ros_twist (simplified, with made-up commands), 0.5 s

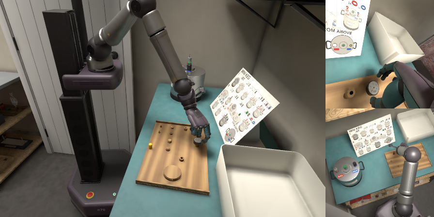R 523 -335 851, 0 0 -100, 55 -84 0, 51, tips 15 14 124, 24 79 125, 6 80 125, -10 40 66, -22 39 60. Base. Camera 290 -996 1394, 9 85 -51, 100 -8 4

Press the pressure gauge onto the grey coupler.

twist: {linear: {x: 0.003, y: 0.000, z: -0.040}, angular: {x: 0.00, y: 0.00, z: 0.00}}
gripper: {position: 0.051}
thumb: {thumb_x: 0.000, thumb_y: 0.000, thumb_z: 0.000}
index: {index_x: 0.000, index_y: 0.000, index_z: 0.000}
middle: {middle_x: 0.000, middle_y: 0.000, middle_z: 0.000}
ring: {ring_x: 0.000, ring_y: 0.000, ring_z: 0.000}
little: {little_x: 0.000, little_y: 0.000, little_z: 0.000}
cmd_vel: {linear: {x: 0.000, y: 0.000}, angular: {z: 0.000}}
